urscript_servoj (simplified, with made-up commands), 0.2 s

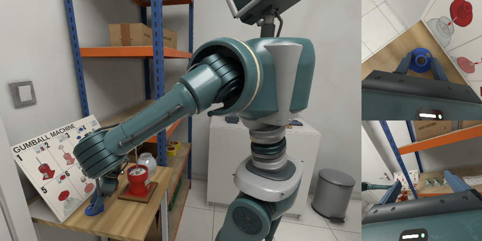R joints 15 34 53 135 -79 89 -10, 345 -318 524, 75 66 -7, 66 -75 -1, 110. L joints 40 53 -75 89 -149 76 119, 439 409 19, 18 46 -87, 94 -35 1, 51. Torso joints 491. Base. Camera -194 625 526, 64 -71 -30, -74 -67 0
right: servoj([0.2541, 0.5874, 0.9280, 2.3583, -1.3743, 1.5530, -0.1710])
right: rq_move(0)
left: servoj([0.7060, 0.9326, -1.3110, 1.5598, -2.5993, 1.3347, 2.0728])
left: rq_move(137)
set_torso([0.491])
set_base([0.000, 0.000, 0.0000])

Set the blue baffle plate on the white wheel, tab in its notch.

left: rq_move(230)
